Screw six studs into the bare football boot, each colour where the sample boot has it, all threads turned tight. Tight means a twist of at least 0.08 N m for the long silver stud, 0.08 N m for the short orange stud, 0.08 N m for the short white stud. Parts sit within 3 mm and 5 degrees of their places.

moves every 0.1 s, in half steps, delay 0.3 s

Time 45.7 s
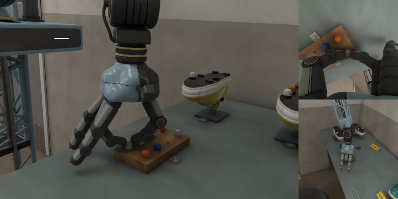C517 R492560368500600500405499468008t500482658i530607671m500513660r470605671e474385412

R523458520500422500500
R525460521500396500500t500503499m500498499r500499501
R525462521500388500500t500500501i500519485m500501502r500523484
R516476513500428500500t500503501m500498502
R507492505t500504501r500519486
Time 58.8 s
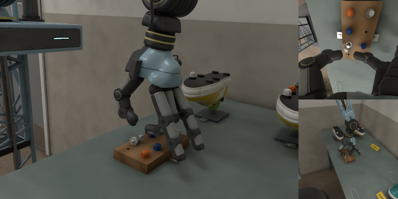C517 R498554374483598501575514435026t500474658i530625657m500523660r470620661e473384413

R508498507455512530500e552558591
R507502505454512529500e553566583
R501510502463508521500e545562566
R496518498477504513500
R493518495489502506500
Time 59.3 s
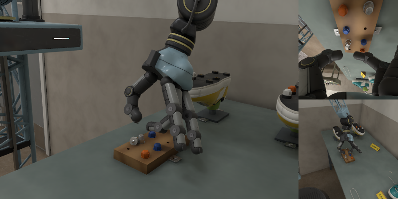C517 R500553375459588474565508424026t500474658i530625657m500523660r470624657e484394435

R495516497
hold
R497502500
hold
hold
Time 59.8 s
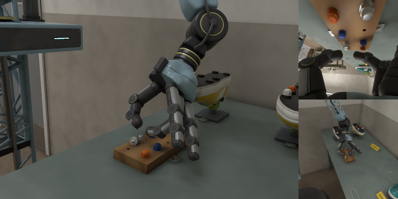C517 R499556374449577461561500421026t500474658i530625657m500523660r470624657e492404445

R500498500505500491500t500501500m500499500
R500496500512502480500t500503499i500497503m500496499r500497503
R496492498522504470500t500501500i500500501m500499500r500501500
R496490498529506462500
R497490500530506458500i500501499r500501499e431424409
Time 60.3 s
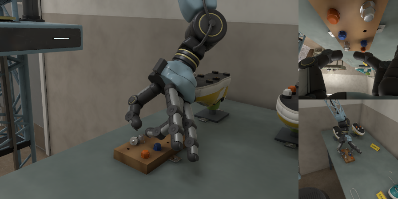C517 R499556375451578462561500421026t500474658i530625657m500523660r470624657e491403444

R497490500529506459500e433436415
R498492501524506466500e442452421
R497494500519504472500e450464425
R497498502517504476500i500502498r500502498
R497498502517504479500e457478424
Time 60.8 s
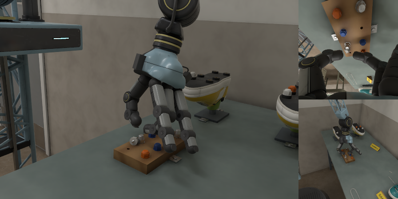C517 R499555375478596484557499418023t500475658i530623658m500522660r470624658e476386425

R499500498513504484500
R499502498508502491500
hold
R500500500
R500500503502500499500
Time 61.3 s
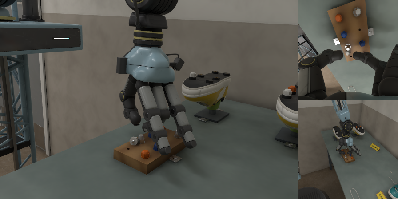C517 R499555376498600498554500416023t500475658i530623659m500522660r470623659e466379407

hold
hold
R500512497t500502500i500502498m500499500r500502498
R500524497t500505500m500496500
R500526497t500504498i500501499m500495498r500501499
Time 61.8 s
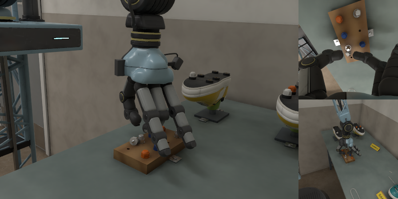C517 R499555376500600500554500416023t500475658i530623659m500522660r470623659e464379404

R500520500t500501500i500503497m500500501r500502498
R500510503t500502500i500503497m500499501
Rt500503499i500501499m500494498r500501499
R500500500t500500501i500503497m500499500r500503497
Rt500501500m500498500
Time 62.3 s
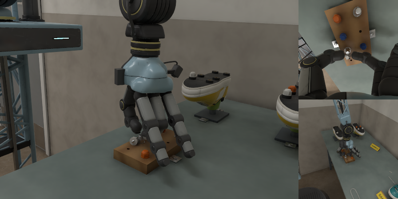C517 R499560376500600500554500416016t500479657i530622660m500518659r470622660e467382401

hold
Rt500504500m500496501
Rt500505500
Rm500495500
Rt500504500m500495500
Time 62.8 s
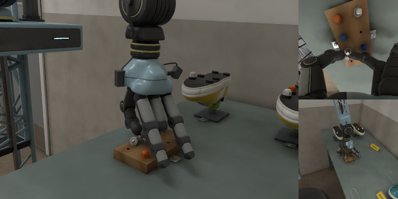C517 R499560376500600500554500416012t500480658i530621661m500516660r470621661e468382401

Rt500501500m500495500
Rt500500499i500503497m500497498r500503497
Rt500502498i500499500m500495496r500499500
Ri500496503r500496503
Rt500504498i500495504m500495497r500495504
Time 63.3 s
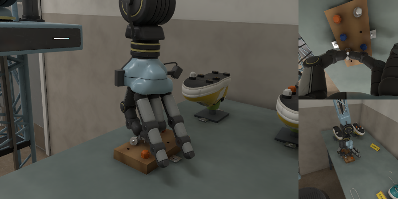C517 R499560376500600500554500416005t500484658i530621661m500512661r470621661e468382401

Ri500497502r500497502
hold
Ri500499500r500500499
R500494500
R501484502
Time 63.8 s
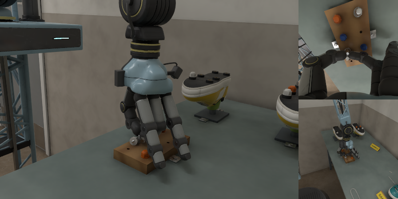C517 R499560376500600500554500416005t500484658i530611669m500512660r470610669e468382401

R506470508m500495498r500504497
R512458516
R522450528
R530446538
R534446542
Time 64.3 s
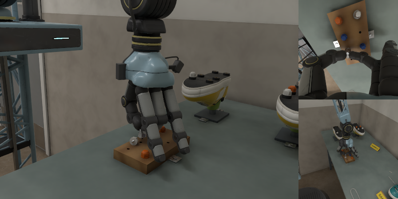C517 R500556377500600500554500416005t500484658i530605672m500512660r470606672e466380403

R535448544500496500500
R535452544500476500500
R535452544500450500500
R536450543500418500500
R534450542500394500500
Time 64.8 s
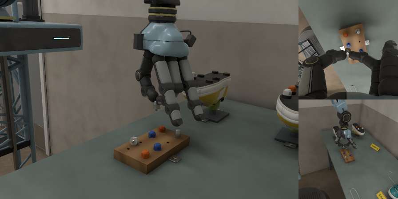C517 R508542387500600500556500417005t500484658i530605672m500512660r470606672e459373416

R535450541500386500500
R534452542500388500500
R534456542500392500500
R534460542500394500500
R538468544500394500500e497500492
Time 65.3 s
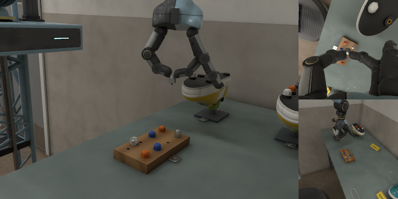C517 R518528399500600500599500489005t500484658i530605672m500512660r470606672e450368417

R539474549500394500500
R542482553500392500500
R542490553500390500500
R544498555500390500500
R545500556500390500500
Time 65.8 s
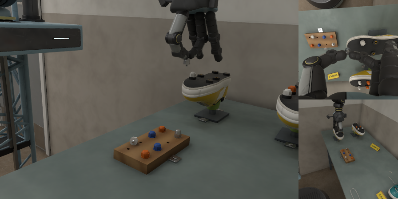C517 R527519411500600500563500578005t500484658i530605672m500512660r470606672e447366414

R545500556502388499500
R545502554502388499500
R544502555502390499500
R544502555500392500500e539530479
R542500553500394500500e541532480
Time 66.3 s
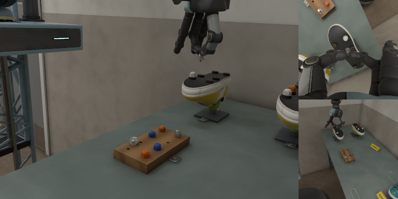C517 R541519427500600500455500589005t500484658i530605672m500512660r470606672e456373407

R542502553502394499500
R541502552502394499500
R536502545500406497500
R529500536500424497500
R516512520502452499500
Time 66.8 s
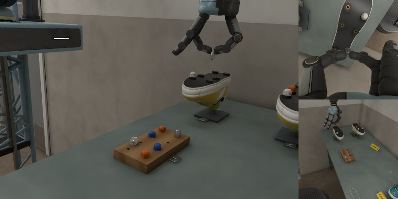C517 R552519442499600500401499510005t500484658i530605672m500512660r470606672e468383401

R505528506
R501526502
R498512501
hold
hold
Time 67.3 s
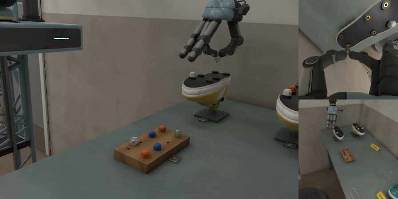C517 R557523447500600500404500472005t500484658i530605672m500512660r470606672e474389398

hold
R499512496
R499524493
R500524497
R500516503
R498510504
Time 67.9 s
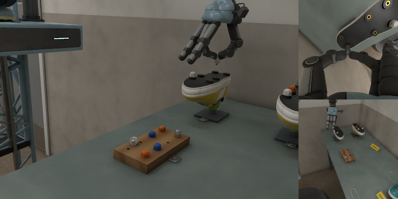C517 R556524447500600500404500473005t500484658i530605672m500512660r470606672e475389397

R498506504
R498506501
R498506501
hold
hold
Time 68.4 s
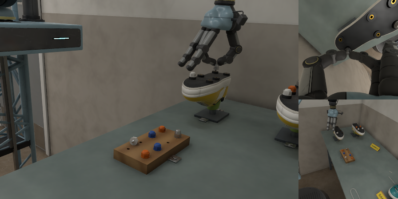C517 R556529447500600500404500473005t500484658i530605672m500512660r470606672e477391398

R500502500500522500500t500505498i500507495m500492496r500506496
R500502500500546500500t500509495i500508495m500486492r500507495
R500502500500572500500t500514492i500507495m500479486r500506496
R500502500500590500500i500504497m500478485r500502498
R500502500498598501500i500501499r500500499
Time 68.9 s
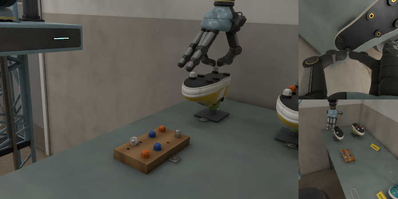C517 R556529447500600500402500479005t500484658i530605672m500512660r470606671e477391398

R500502500500600503500i500501499m500477485r500499501
R500502500501600502500r500493504e493484552
R500502500500600500500i500503498r500492505
R500502500500600500500r500495503
R500502500500600500500t500514491r500497502
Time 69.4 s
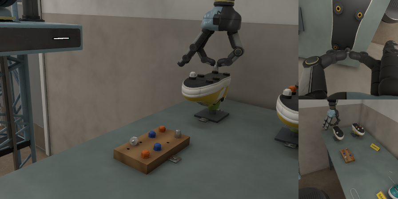C517 R556529447500600500416500554004t500484658i530605672m500512660r470609669e476387409

R502502499501600502500
R502502499500600503500
R502502499498600501500r500500499
R502502499500600500500
R500502497500600500500r500499500
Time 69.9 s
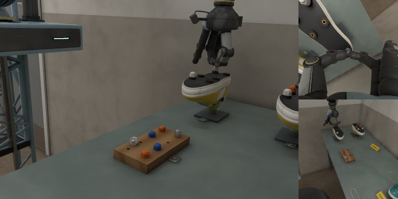C517 R557529447500600500493500600004t500484658i530604673m500512661r470602674e474383422

R500502497500600500500r500496502
R500502497500598500500r500494503
R500502497500598500500
R500502497500600500500
R500502497500600500500e496502549
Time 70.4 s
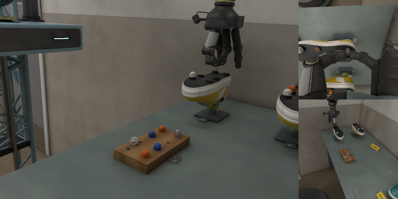C517 R557529447500600500575500566004t500484658i530605673m500512661r470600674e472382433

R500502497501600502500
R498502497500600500500
R498502497500600500500
R498502497500600500500
R498502497500598500500
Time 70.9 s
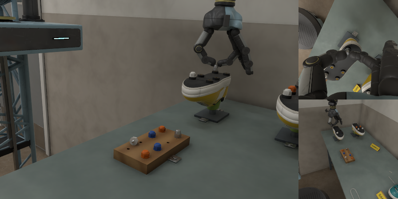C517 R557529447500600500598500481004t500484658i530605672m500512661r470595676e471383444

R498502497498598501500
R499502498500600503500
R499502498501600502500e495514552
R497502500500600500500
R497502500498600501500
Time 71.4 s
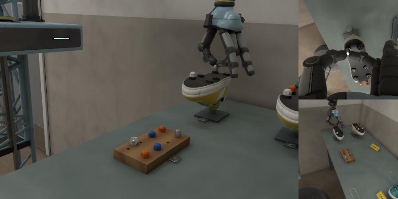C517 R557529447500600500545500411004t500484658i530605672m500512661r470595676e470384455

R497502500500600500500
R497502500500598500500
R497502500498598501500
R497502500500600503500
R499502498500598500500
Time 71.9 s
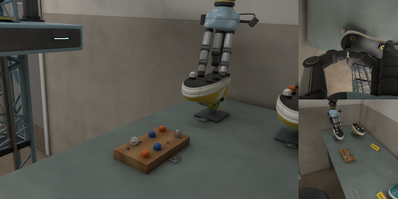C517 R556529447500600501455501410004t500484658i530605672m500512661r470595676e468388468

R500502500500596500500
R500502500500578500500
R500502500500540500500
R499502498500512500500
hold
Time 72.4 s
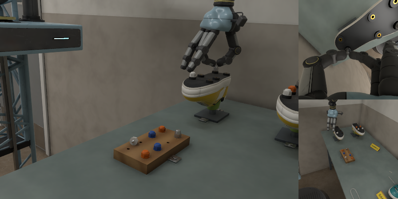C517 R556529447500600500402500480004t500484658i530605672m500512661r470595676e467393480

hold
R499500498498498501500t500508495i500502499m500487492e501506507
R499498498498496501500t500501500i500501500m500498500e501504504
R499496498500486500500t500499500m500501500e502496496
R499494498500470500500
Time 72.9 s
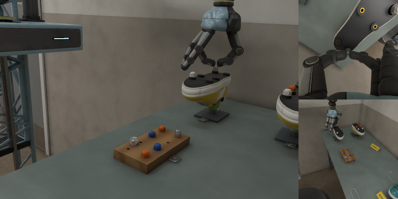C517 R556529447501600500400501498004t500484658i530605672m500512661r470595676e467394482

R500494500500444500500t500498500m500502500
R500496500500420500500i500502499m500503500r500502499
R500498497500406500500t500498500i500508494m500503500r500515492
R502498499500402500500i500510493r500520488
R501498502500402500500t500500499i500515488m500501499r500520487
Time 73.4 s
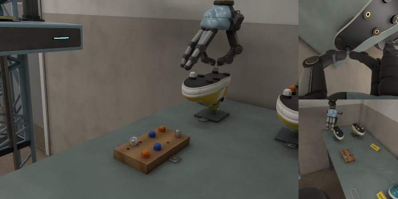C517 R556528447500600500403500474006t500483658i530604673m500513661r470595676e467393480

R500498500500402500500r500514489
R499498498502402499500i500510492r500510492e502486455
R500498500502402499500i500506495r500507495
R500500500500402500500
R502498499500402500500r500501499
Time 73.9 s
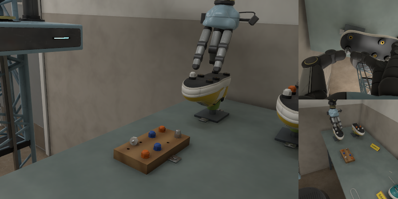C517 R556528447500600500469500405010t500482658i530620661m500515660r470619662e468386465

R500500500500402500500i500503497
R500500500500404500500r500503498
R500500500500404500500r500504496
R500498500500402500500r500503497
R500500500500402500500r500501499
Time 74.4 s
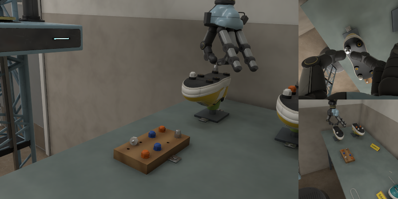C517 R557528447500600500557500418010t500482658i530622660m500515660r470621660e469383453

R500500500500402500500
R500500500500402500500e506496462
R500498500500402500500
R498500501500402500500
R499500498500402500500
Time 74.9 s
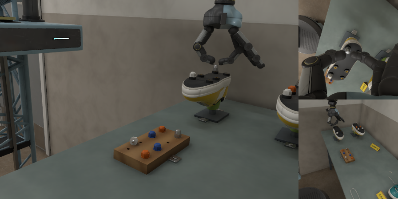C517 R557528447500600499599500486010t500482658i530622659m500515660r470625657e470382444

R499500498500404500500
R498500501500404500500
R498500501501402502500
R499500498501402502500e505504461
R499500498502402499500
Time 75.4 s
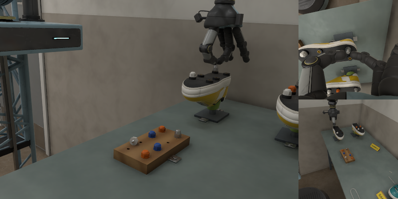C517 R557528447500600499565500576010t500482658i530622659m500515660r470625657e472382431

R498500501502402499500
R499500498500402500500
R500500497500402500500
R500500500500402500500
R499500498500402500500
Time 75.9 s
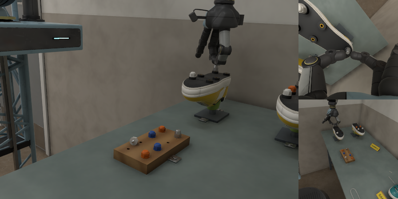C517 R556528447500600500488500599010t500482658i530622659m500515660r470625657e473383422

R499502498502402499500
R500504500502404499500
R499504498499404498500
R500504500499402498500e507518461
R500504500500402500500
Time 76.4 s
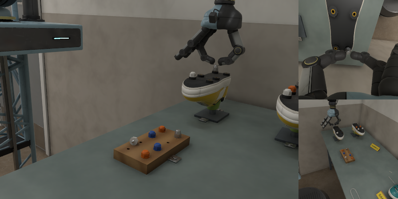C517 R556528447500600500409500542010t500482658i530622659m500515660r470625657e476387406

R499504498500406500500
R500502497500440500500
R500500500502478499500
hold
R500500500500500500500
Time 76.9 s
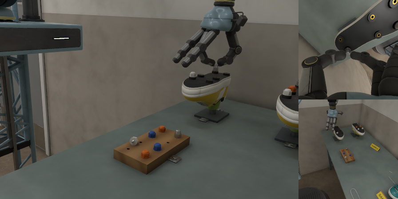C517 R556530447500600500410500457010t500482658i530622659m500515660r470625657e478393396

hold
Rt500501500i500502498m500499500
R499500498500502500500t500505500m500495500
R499500498500504500500e501504492
R500500500500508500500i500503497m500495500e503508488
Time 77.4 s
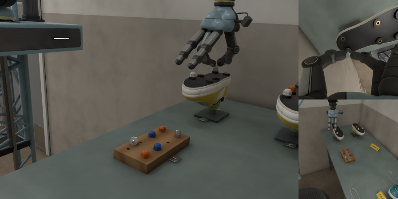C517 R557530447500600500411500454010t500482658i530622659m500515660r470625657e478393396

R500500500500512500500t500500499m500499500e503506490
R497502500500530500500t500504497i500502498m500492495r500497503
R498502501501550502500t500509494i500499501m500484490r500493506e496486527
R498500501501572502500t500514492i500495504m500478486r500493506
R498500501500588500500i500493506r500492506
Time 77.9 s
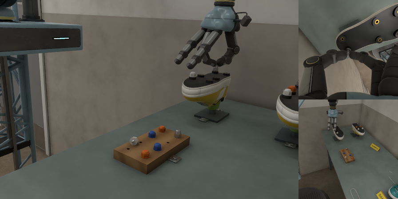C517 R557529447500600500409500459004t500485658i530621660m500512661r470625657e478394394

R498500501500594500500i500492506m500478485r500492506
R501502502498596501500t500514491i500493505r500492506
R501502502500596503500i500495503r500492505
R501502502500598500500m500477485r500492505
R501502502500598500500i500501499r500492505e493484552
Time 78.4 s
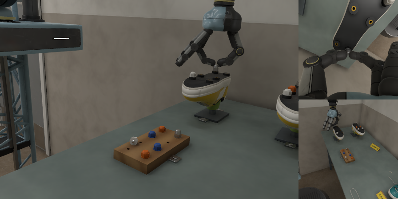C517 R556529447500600500403500525004t500485658i530613666m500512660r470615665e476389404

R501502502500600500500r500492505
R503502500501600502500
R502502499500600500500
R502502499500600500500
R502502499500600500500
